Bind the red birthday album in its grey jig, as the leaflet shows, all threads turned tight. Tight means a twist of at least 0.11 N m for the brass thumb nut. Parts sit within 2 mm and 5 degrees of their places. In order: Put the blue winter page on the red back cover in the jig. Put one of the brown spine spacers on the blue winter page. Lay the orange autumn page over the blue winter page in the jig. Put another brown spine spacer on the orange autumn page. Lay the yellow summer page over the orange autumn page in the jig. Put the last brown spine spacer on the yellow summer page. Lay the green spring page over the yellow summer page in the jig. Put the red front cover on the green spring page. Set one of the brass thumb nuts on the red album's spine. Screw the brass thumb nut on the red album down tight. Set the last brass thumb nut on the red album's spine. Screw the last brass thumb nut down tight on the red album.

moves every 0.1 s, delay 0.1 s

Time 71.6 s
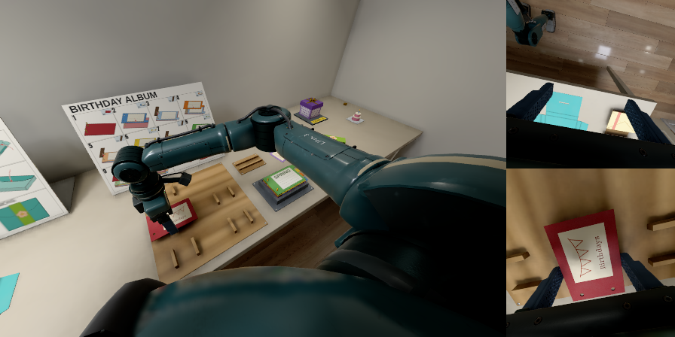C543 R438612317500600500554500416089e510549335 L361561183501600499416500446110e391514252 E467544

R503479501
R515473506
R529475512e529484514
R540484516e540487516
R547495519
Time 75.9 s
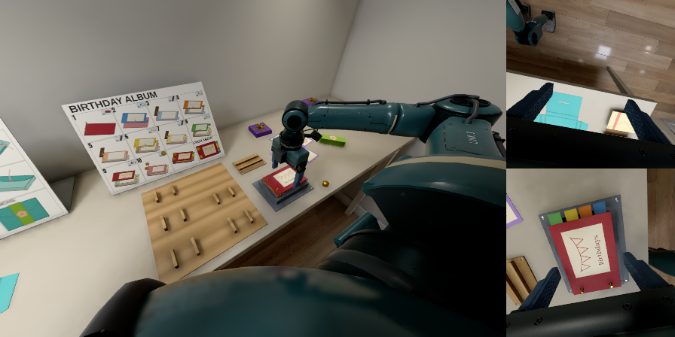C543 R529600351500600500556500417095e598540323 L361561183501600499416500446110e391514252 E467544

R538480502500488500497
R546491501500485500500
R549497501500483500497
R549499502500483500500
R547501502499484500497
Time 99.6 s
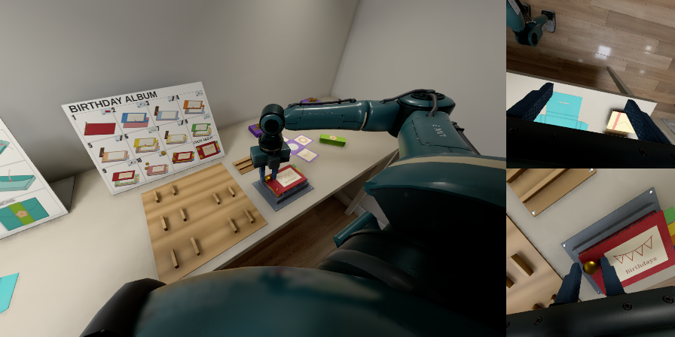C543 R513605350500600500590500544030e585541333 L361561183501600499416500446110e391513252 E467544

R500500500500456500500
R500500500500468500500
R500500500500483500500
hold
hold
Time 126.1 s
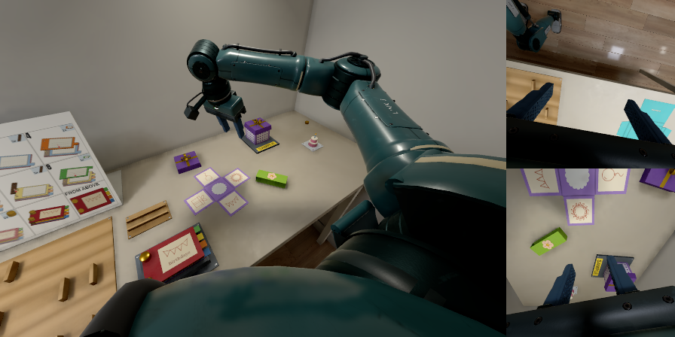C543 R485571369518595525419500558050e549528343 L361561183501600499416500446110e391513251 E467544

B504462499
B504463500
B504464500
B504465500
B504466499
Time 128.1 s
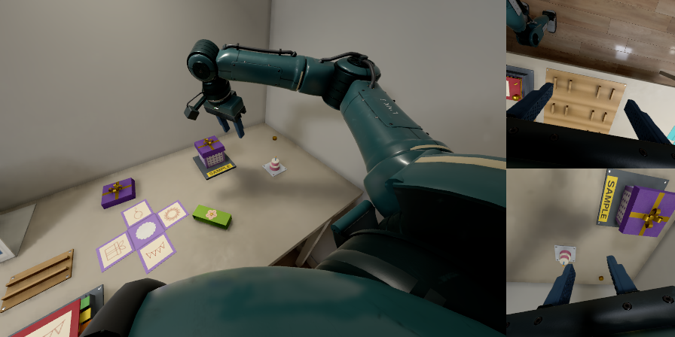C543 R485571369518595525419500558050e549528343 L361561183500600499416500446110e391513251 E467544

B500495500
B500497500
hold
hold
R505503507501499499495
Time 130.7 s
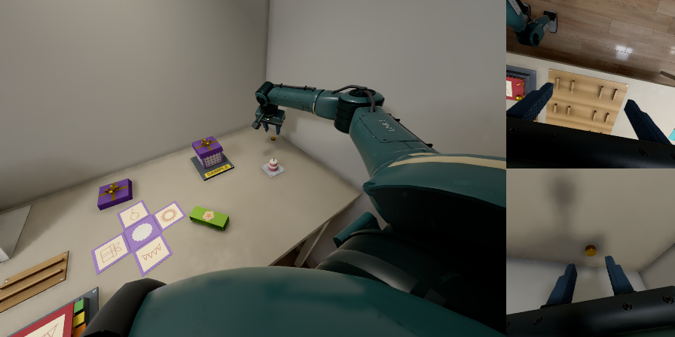C543 R523603421520591537411500546045e558543343 L361561183501600499416500446110e391513252 E467544

R504521509
R504521509
R503518507e490506500
R503514506
R502507503
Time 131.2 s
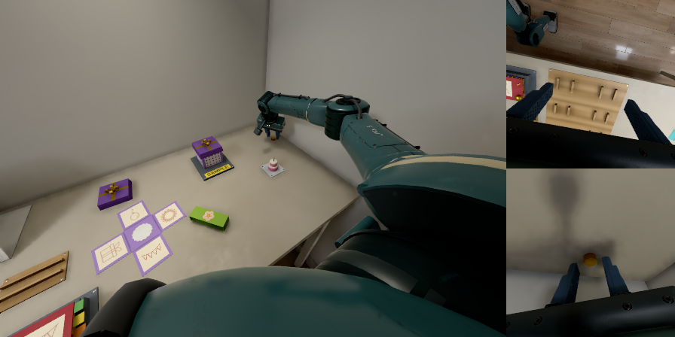C543 R525614426520591537411500546037e552548343 L361561183501600499416500446110e391513252 E467544

hold
R500500500
hold
R500500500500500500491
hold
hold
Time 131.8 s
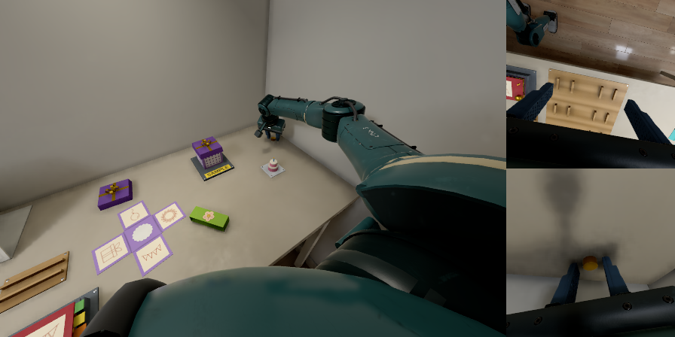C543 R526615426520591537411500546031e552549343 L361561183501600499416500446110e391513252 E467544

R500500500500500500491
hold
R500500500500500500491
hold
hold
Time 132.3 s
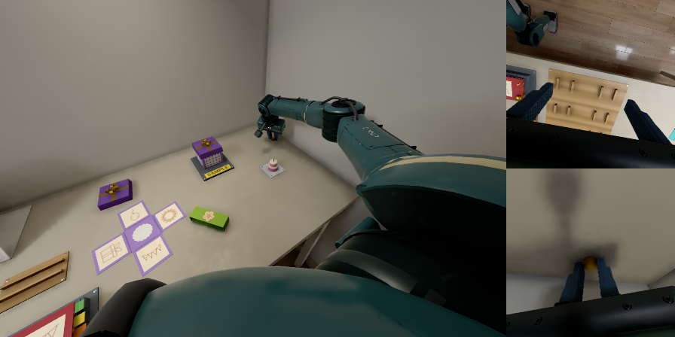C543 R526615426520591537411500546021e552549343 L361561183501600499416500446110e391513252 E467544

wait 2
R499495495500503500500
R498490489500507500500
R497492482501512500500
R496498477500515500500
R495500474500517500500
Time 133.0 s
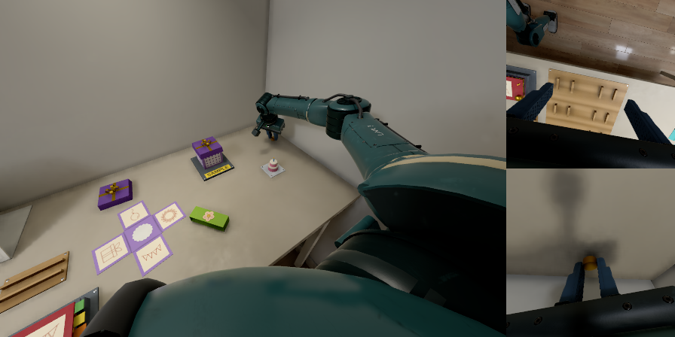C543 R524612420524590535418500558021e556547343 L361561183501600499416500446110e391513252 E467544

R495500474500517500500
R495501476500515500500
R496503479500513500500
R497507487499509500500
R499508494499504500500
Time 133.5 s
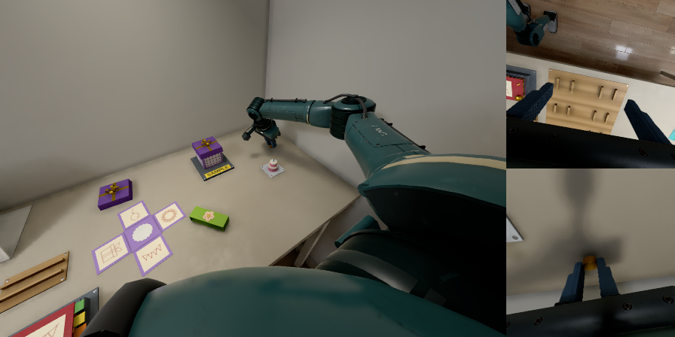C543 R522613407533590527437500578021e556547343 L361561183501600499416500446110e391513252 E467544

R499505498
R500502500
hold
hold
hold
R500501500500500500512
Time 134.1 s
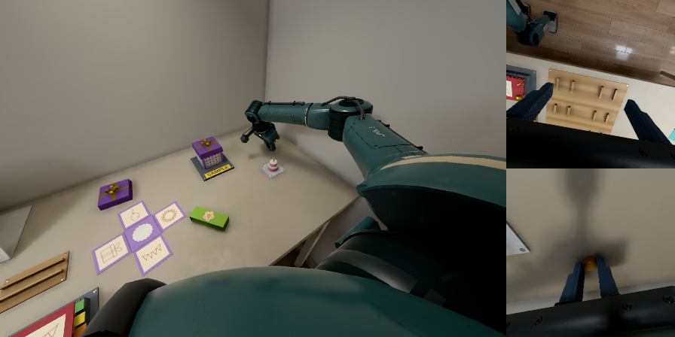C543 R521615407533591526439500579021e556548343 L361561183501600499416500446110e391513252 E467544

hold
hold
hold
R500500500500500501500
R500500500497500505500
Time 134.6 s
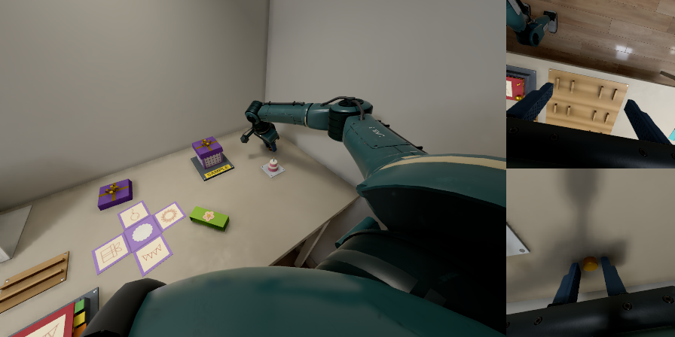C543 R521615407533591526439500579033e556548342 L361561183501600499416500446110e391513252 E467544

R500501500493500509500
R500501500491500511500e504498500
R498501499491500511500
R498500499491500511500
R499501499491500511500
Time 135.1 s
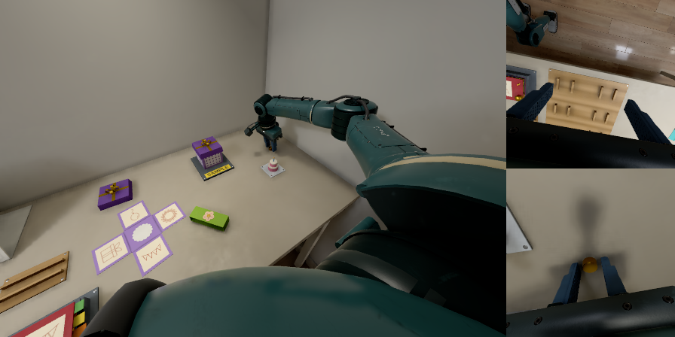C543 R521615406514598511439500579033e558548342 L361561183501600499416500446110e391513252 E467544

R500500499491501511500
R499500499492501510500
R499500500495500507500
hold
hold
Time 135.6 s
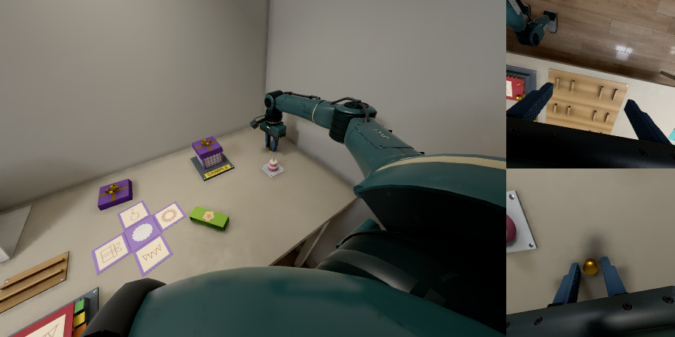C543 R521615406499600500439500579033e558549342 L361561183501600499416500446110e391513252 E467544

hold
R500500500500500500491
hold
hold
R500500500500500499491
hold
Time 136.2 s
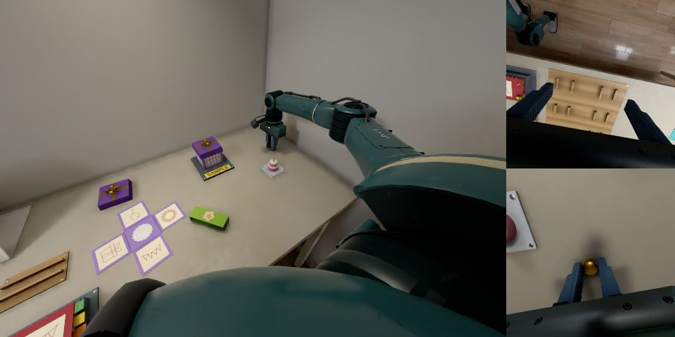C543 R521615406500600500439500579022e558549342 L361561183501600499416500446110e391513252 E467544

hold
hold
R500500500500500500491
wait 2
R500491500
R500479500
R500466500
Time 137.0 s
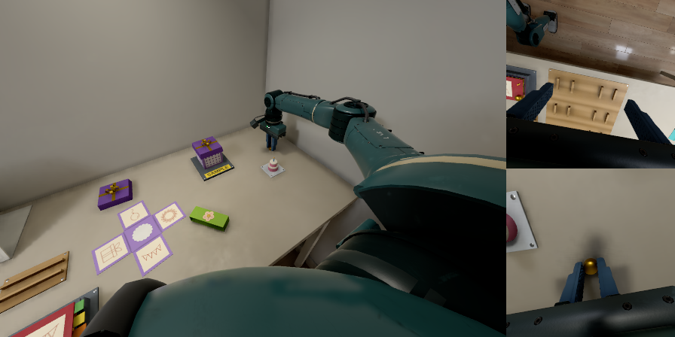C543 R521611406500600500439500579021e558548342 L361561183501600499416500446110e391513251 E467544

R500457500
R499451499500499500500e504477501
R497451496500496500500
R489458487500486500500
R479468477499474500500
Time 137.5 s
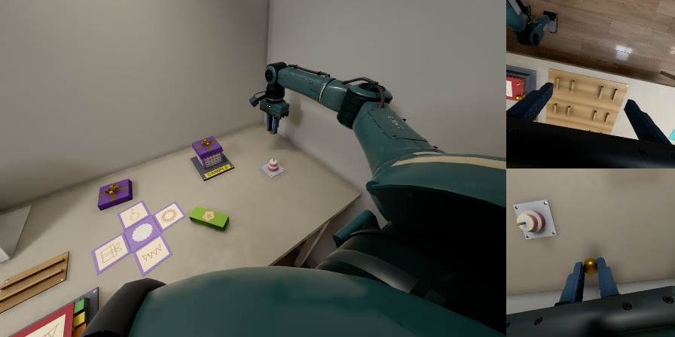C543 R519588405500600500435500576021e561537342 L361561183501600499416500446110e391513252 E467544

R472482470499466500500
R469493466499462500500
R469500464499460500500e500497500
R468500464499460501500
R468500464499460500500
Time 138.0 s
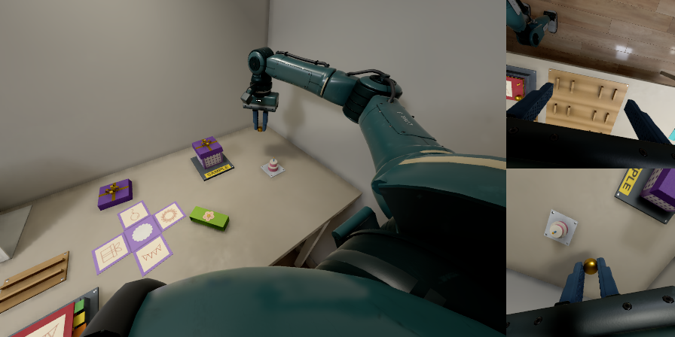C543 R503581387500600500401500517021e562535342 L361561183501600499416500446110e391513252 E467544

R468500464499460500500
R468500464499460500500
R468500465499460500500
R468500465499460500500
R468500464499460501500e481497502
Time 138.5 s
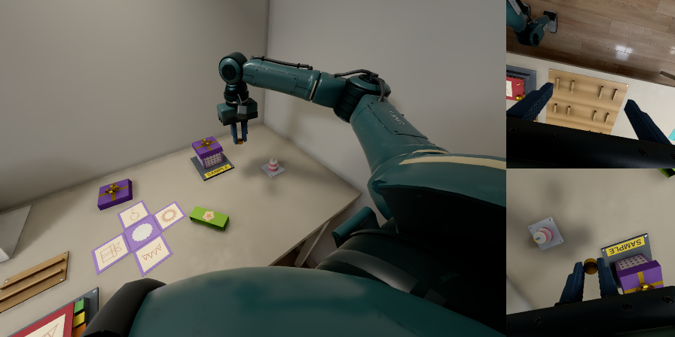C543 R486581367501600500418501443021e554536343 L361561183501600499416500446110e391513252 E467544

R468500464499460501500
R469500465500460500500
R469500464500460500500
R468500464499460500500
R468500464499460500500
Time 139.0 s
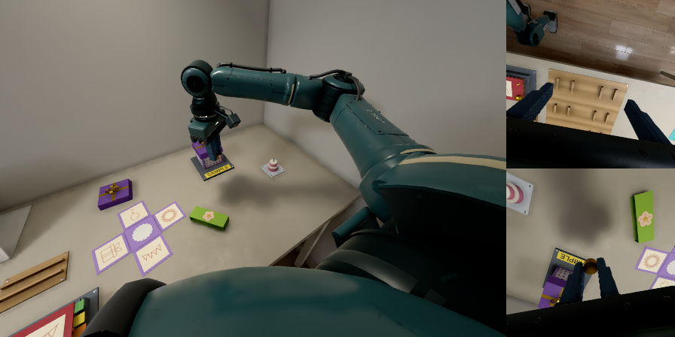C543 R466581346500600500489500401021e540536344 L361561183501600499416500446110e391513252 E467544

R469500465499461501500e468496496
R469500466500462501500
R472499469500464500500
R477499475500471500500
R485500483500480500500
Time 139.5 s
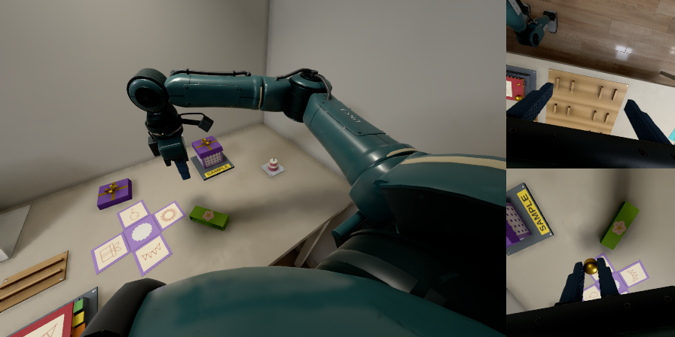C543 R451581329500600500550500413021e523534341 L361561183501600499416500446110e391513252 E467544

R493501492500490500500
R498500498
hold
R500500500
hold
B498503505
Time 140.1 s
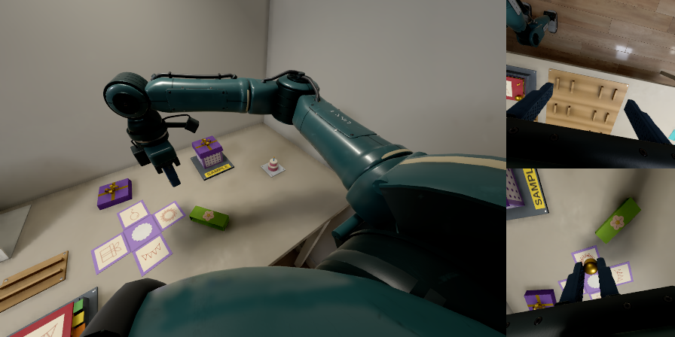C543 R448581326500600500561500421021e521535340 L361561183501600499416500446110e391513251 E467544

B495508514
B492514524
R499499498500500500500 B489519533
B486524540
B484528547
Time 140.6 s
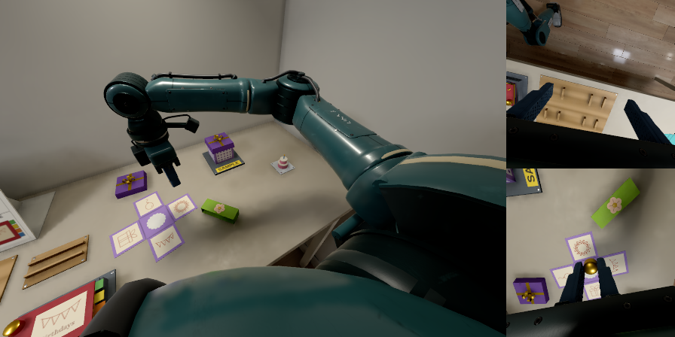C543 R448581326500600500561500421021e518535339 L361560183501600499416500446110e390513248 E467544

B482531552
B480533556
B479534558
B479534559
B479533558
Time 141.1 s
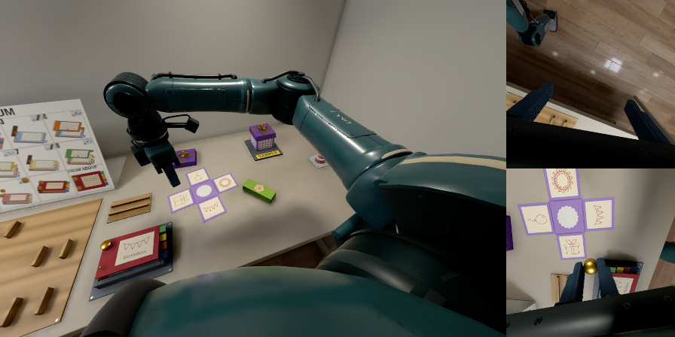C543 R448581326500600500561500421021e521535340 L361561183501600499416500446110e391513251 E467544

B481531554
B483528549
B485525544
B487521536
B491516528
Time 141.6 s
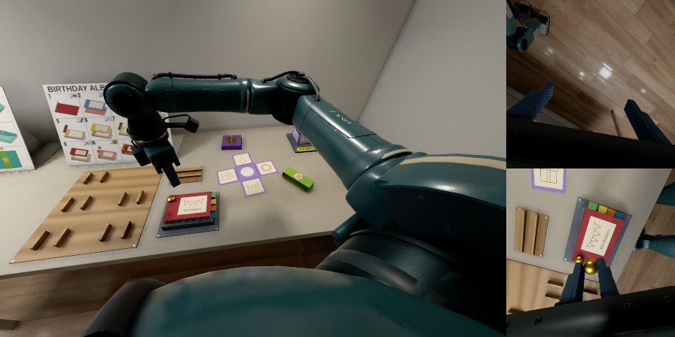C543 R448581326500600500561500421021e519535339 L361561183501600500416500446110e390513249 E467544

B494511519
B497505509
hold
hold
hold
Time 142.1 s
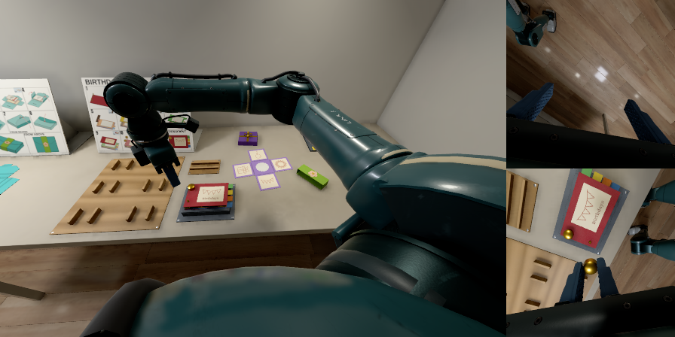C543 R448581326500600500561500421021e521535340 L361560183500600499416500446110e391513251 E467544

hold
hold
hold
R505503500500484500500
R509506499500469500500
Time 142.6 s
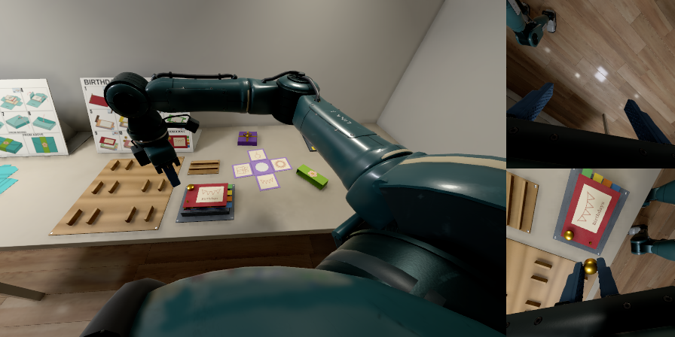C543 R449581326500600500563500423021e522535340 L361561183501600499416500446110e391513251 E467544

R511508499499463500500
R510508498499462500500
R509508498500461500500
R509508499500461500500e509502503
R509509499499462500500e508501502
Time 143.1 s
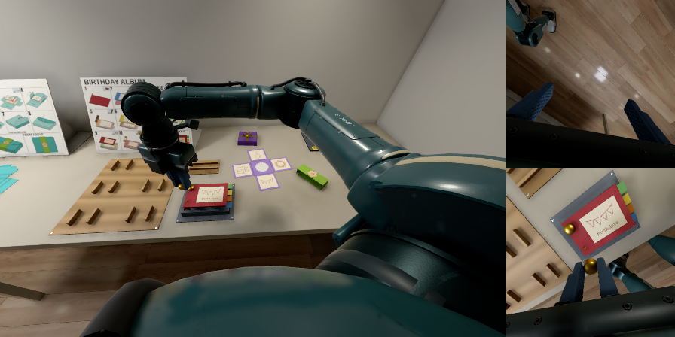C543 R454585325500600500599500484021e527538342 L361561183501600499416500446110e391513251 E467544

R508509499499462500500
R507510499500461500500
R505510500500461500500
R505511500499461500500
R504512500499461500500
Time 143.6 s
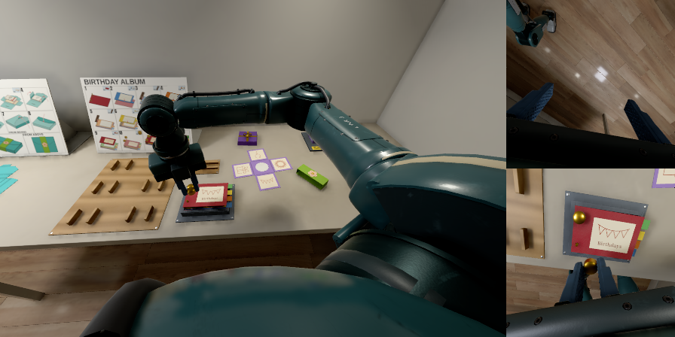C543 R458591325500600500584500554021e530541343 L361560183501600499416500446110e391513251 E467544

R503512499500462501500e505502501
R503512499500462501500
R502511500500462500500
R501511500500466500500
R500507500500480500500
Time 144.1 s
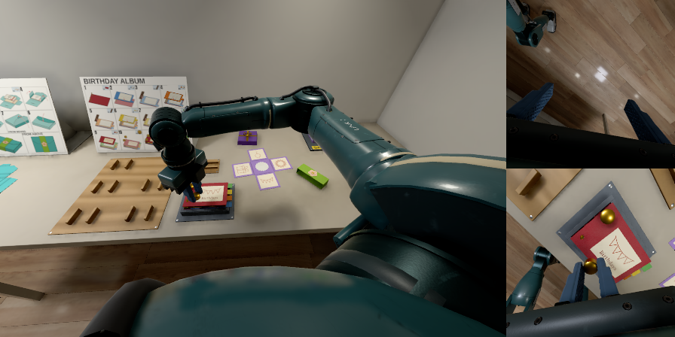C543 R459597325500600500528500596021e532543343 L361560183501600499416500446110e391513251 E467544

R500502500500493500500
hold
hold
R492500502
R484500504
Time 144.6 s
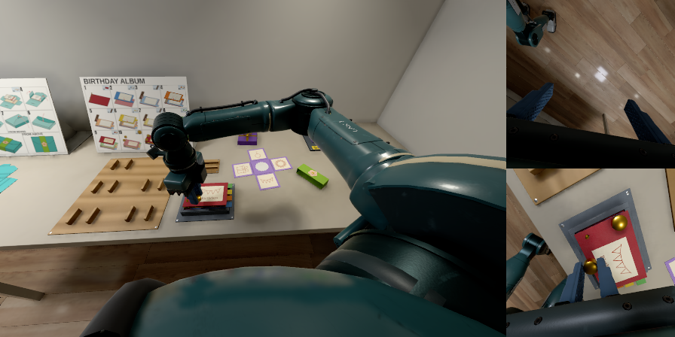C543 R458598325500600500516500599021e531543342 L361560183500600499416500446110e391513251 E467544

R480501504
R480502504e481498495
R486506503e487500496
R494509501e494501498
Re501503500
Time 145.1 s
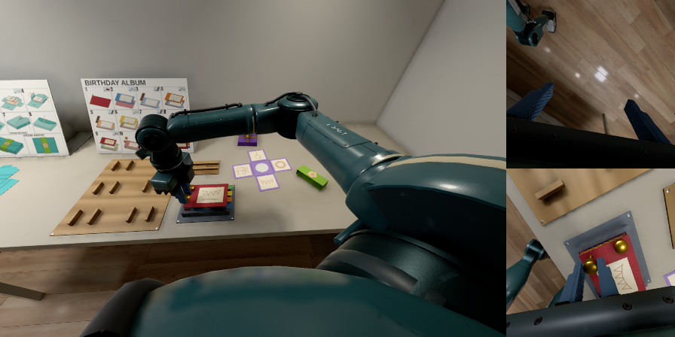C543 R450602327500600500516500599021e523545341 L361562183501600500416500446110e391514252 E467544

R500501500
hold
hold
R500501500
R500503501
R500504501
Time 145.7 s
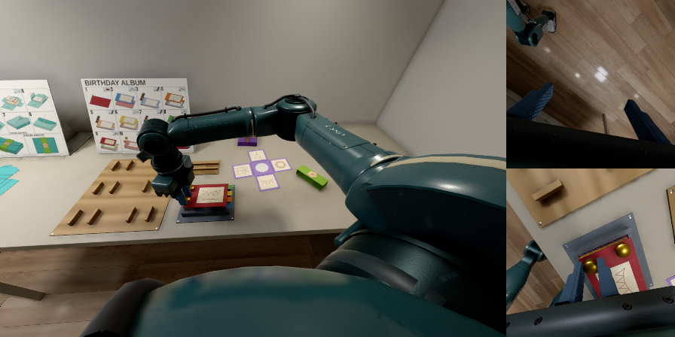C543 R450603327500600500516500599021e523546341 L361561183501600499416500446110e391514252 E467544

R500504500
R500505500
R500505500
hold
hold
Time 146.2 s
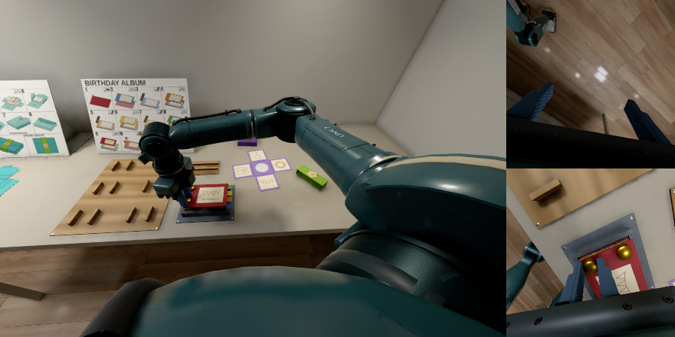C543 R450604327500600500516500599021e523547341 L361561183500600499416500446110e391514252 E467544

R500503500500511500500
R501503500500524500500
R500503500500539500500
R500503500500550500500
R500503499500554500500e501502500
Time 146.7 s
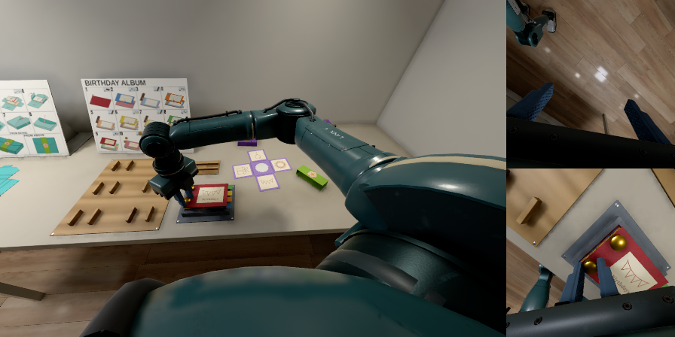C543 R450604327499600500572500569021e524548340 L361561183501600499416500446110e391514252 E467544

R500503499500555499500
R500503499500556499500
R500503499500556500500
R500503499500556500500
R500503499500555500500e499504499
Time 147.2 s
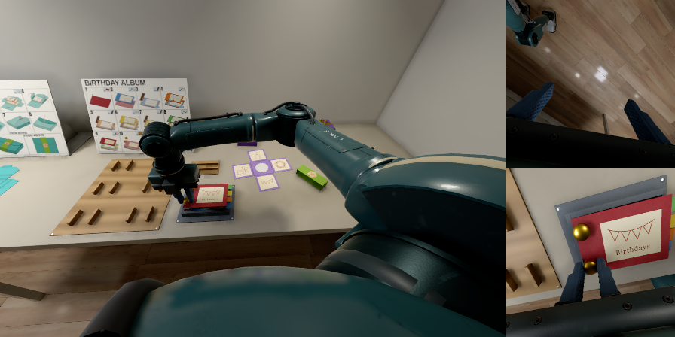C543 R450604327499600500598501483021e524550340 L361561183501600499416500446110e391513252 E467544

R500503499500555499500
R500503499500556499500
R500503499500556500500
R500503499500555500500e499505499
R500503499500555500500
